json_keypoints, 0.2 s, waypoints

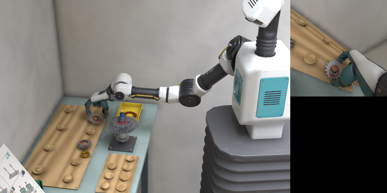R 591 -476 42, 12 -4 -99, 94 -31 13, 66, tips 15 6 125, 24 87 125, 6 87 125, -10 40 66, -21 39 60. Base. Camera 495 1291 1208, -6 -85 -52, -100 7 0
{"arm": {"points": [576.5, -471.8, 160.9, 550.8, -463.0, 36.4, 631.7, -489.7, 47.4], "thumb": [15.1, 6.5, 124.6], "index": [23.6, 87.3, 125.3], "middle": [6.1, 87.3, 125.2], "ring": [-10.0, 40.2, 66.4], "little": [-21.5, 38.9, 60.0]}, "base": [0.0, 0.0, 0.000]}

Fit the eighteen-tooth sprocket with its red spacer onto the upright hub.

{"arm": {"points": [576.5, -471.7, 152.9, 550.6, -462.9, 28.3, 631.9, -489.7, 39.5], "thumb": [15.3, 6.1, 124.5], "index": [23.5, 87.3, 125.2], "middle": [6.4, 87.5, 125.1], "ring": [-10.1, 40.4, 66.1], "little": [-21.0, 38.9, 59.9]}, "base": [0.2, 0.0, 0.001]}
